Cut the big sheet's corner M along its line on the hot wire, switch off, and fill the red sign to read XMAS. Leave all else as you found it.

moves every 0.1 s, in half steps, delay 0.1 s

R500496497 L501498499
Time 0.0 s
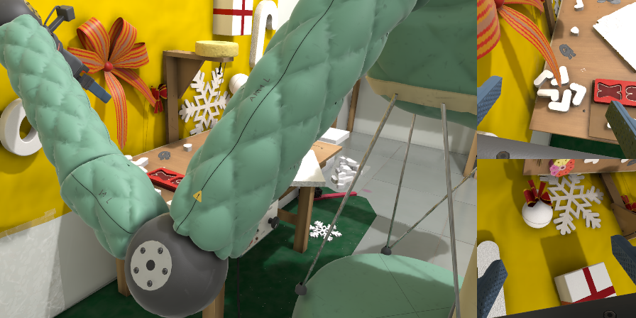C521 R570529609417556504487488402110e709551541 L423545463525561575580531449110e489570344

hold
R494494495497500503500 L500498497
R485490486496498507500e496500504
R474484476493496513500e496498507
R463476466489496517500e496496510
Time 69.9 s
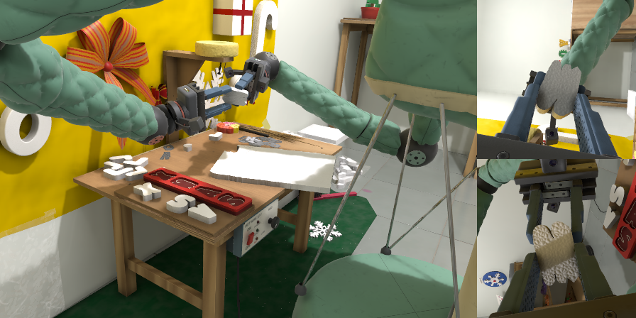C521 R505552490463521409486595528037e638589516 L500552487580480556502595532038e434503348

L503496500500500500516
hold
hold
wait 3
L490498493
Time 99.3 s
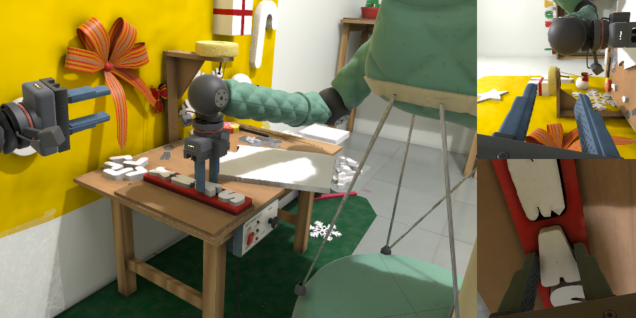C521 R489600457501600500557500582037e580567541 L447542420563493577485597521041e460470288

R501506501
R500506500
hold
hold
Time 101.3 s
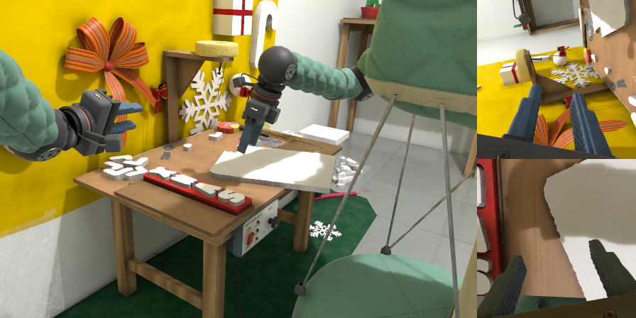C521 R514583485471596506537505593070e609553572 L454555444545511589458590510028e455475294

R554490607508484521503e632424573 L524556615489468536496
R542494588505488515500 L518546593488476527500
R526494560505492510500 L510530563489482520500
R520496546505494507500 L505522551492486517500e493548531
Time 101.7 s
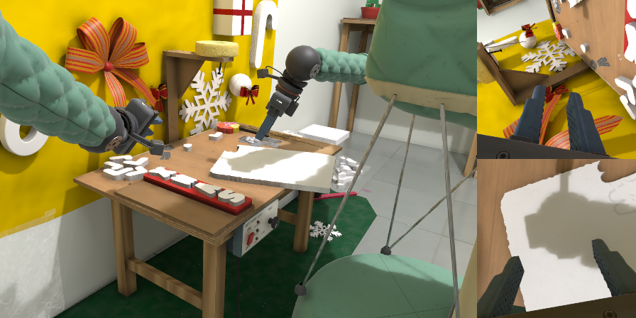C521 R524581505458591507527505596073e635539587 L458566465524526594439579494024e449486305

R520496546503494508500 L506522549494486516500e497554530
R520496546502496507503 L506520549493488513496
R520498543502496507500 L506520544492488512500
R519496539502496507500 L504518542492490512500
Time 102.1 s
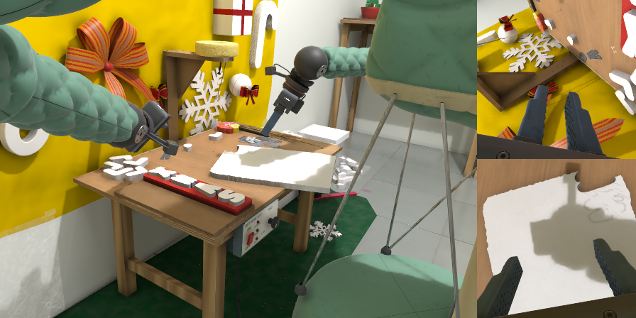C521 R527581514454588508523504597076e647531591 L459571476512532594432572484020e449497310

R520496540503494508500 L504518542492490512500
R519496542505494507500 L502516542493488513500e525582523
R517498540503496506500 L503518541493488513500e524578527
R523496551503494508503 L502522557488486516496
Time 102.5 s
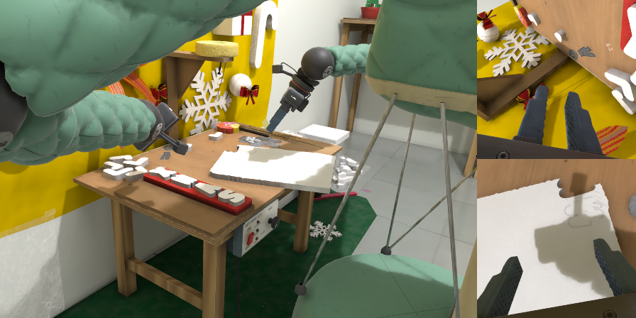C521 R531580522449586508519503598076e658524594 L459575484502538592428565475020e454513313

R534496578503490514500 L502536586480478522500
R540494589505490515500e592412512 L499546610473472527494
R534494575505492513500 L498552618466470528500
R522494547503494508500 L493550619460472528497
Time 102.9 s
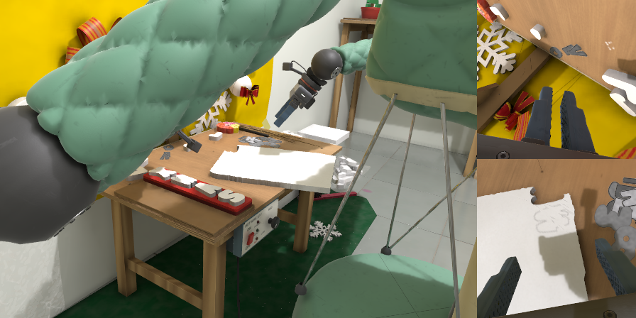C521 R537580538441581507513501599079e674510596 L459583502482551584424548455011e460536328

R511496521502496504500 L492550618453472524500e502574692
R503498506 L489546615448474520494e494548707
L487540608445478515500e494524707
L487536597451482512500e499510687
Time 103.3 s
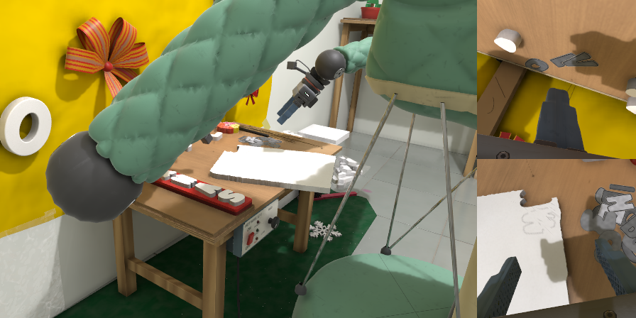C521 R539580542439579506511501599079e680503596 L456594526459570558430517431000e461552364

L482534576468490506500
L481536553485496502500
L484532532
L491524519
